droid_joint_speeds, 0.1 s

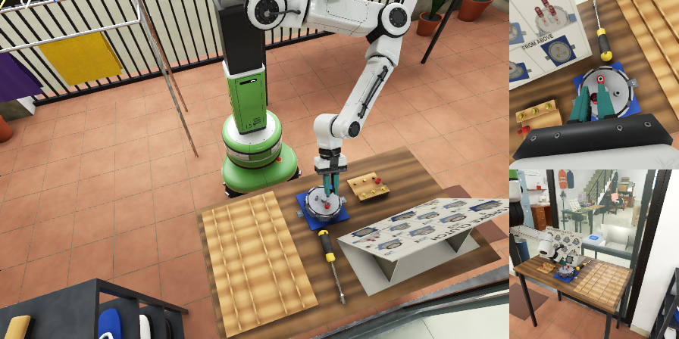R joints -79 79 126 120 -24 -43 116, 720 97 102, 59 -10 -80, -17 -99 0, 16. Torso joints 587. Base. Camera 1072 -222 884, -55 10 -83, 28 96 -7

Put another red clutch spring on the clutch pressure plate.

[-0.31, -0.24, 0.05, 0.07, 0.53, 0.12, -0.04, 0.89, 0.000, 0.000, 0.000, 0.00]
